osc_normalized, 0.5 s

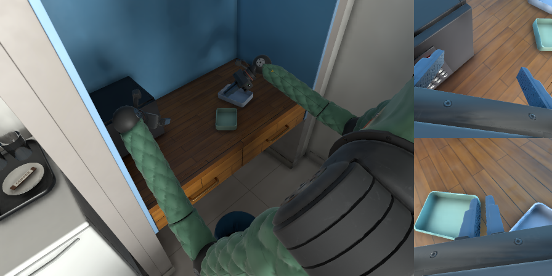R 818 -239 762, 33 76 -56, 92 -40 0, 10. L 794 167 874, 50 -57 -65, -80 -59 -11, 110. Camera 69 431 1519, 56 -39 -73, -63 -77 -7

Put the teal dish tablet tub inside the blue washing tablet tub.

[-0.039, 0.055, -0.069, -0.013, 0.004, -0.171, 0.45, 0.000, 0.000, 0.000, 0.000, 0.000, 0.000, -1.00]
